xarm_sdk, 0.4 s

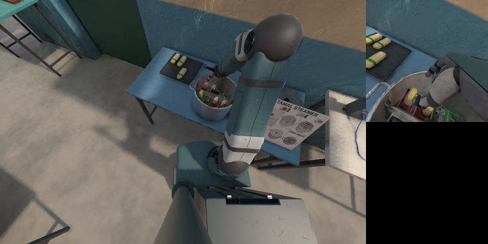R 625 -7 254, 16 30 -94, 88 -47 0, 35, tips 15 13 125, 15 81 125, 6 44 74. Base. Head 0 66. Camera 0 174 889, 41 0 -91, 0 -100 0
arm.set_servo_cartesian([625.3, -7.2, 254.4, 180.0, -20.0, 61.8])
arm.set_gripper_position(308)
arm.move_thumb(14.8, 12.6, 124.7)
arm.move_index(15.0, 81.1, 125.2)
arm.move_middle(6.3, 43.7, 74.3)
base.move(0.0, 0.0, 0.0)
head.move(0.2, 65.9)

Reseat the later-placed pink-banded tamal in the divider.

arm.set_servo_cartesian([637.0, -2.7, 256.4, 179.6, -20.5, 62.0])
arm.set_gripper_position(312)
arm.move_thumb(14.9, 12.5, 124.7)
arm.move_index(14.9, 81.4, 125.2)
arm.move_middle(6.3, 43.7, 74.1)
base.move(-0.1, 0.0, 0.0)
